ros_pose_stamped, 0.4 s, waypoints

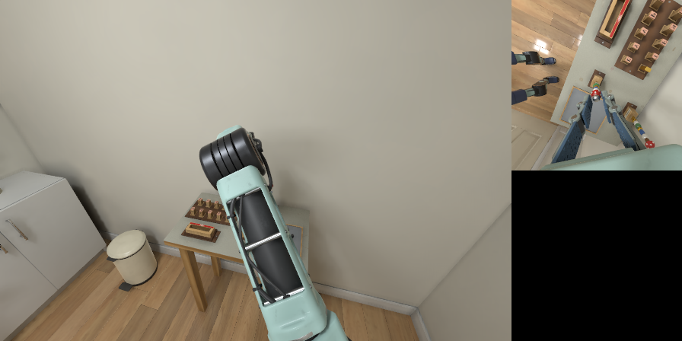R 628 -7 209, 0 -1 -100, 98 20 -1, 24. Base. Camera 7 113 753, 83 -21 -52, -25 -97 0
pose: {position: {x: 0.6279, y: -0.0074, z: 0.2091}, orientation: {x: 0.631, y: 0.776, z: -0.004, w: 0.000}}
gripper: {position: 0.0241}
base: {forward: 0.0000, left: 0.0000, turn_left: 0.000}

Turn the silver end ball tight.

pose: {position: {x: 0.6277, y: -0.0071, z: 0.2095}, orientation: {x: 0.211, y: 0.978, z: 0.000, w: 0.000}}
base: {forward: -0.0001, left: 0.0000, turn_left: 0.000}
